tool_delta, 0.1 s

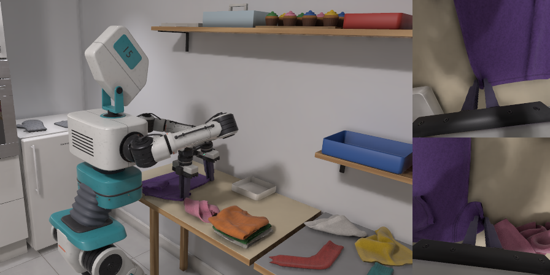R -75 719 1469, -1 100 1, 71 1 -70, 18. L 50 718 1702, 15 98 13, -71 1 70, 16. Base. Camera 1514, 1 28 96, 100 -4 0

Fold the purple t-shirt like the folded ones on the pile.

R500497502501499500498 L500503502500501500499 B500500500
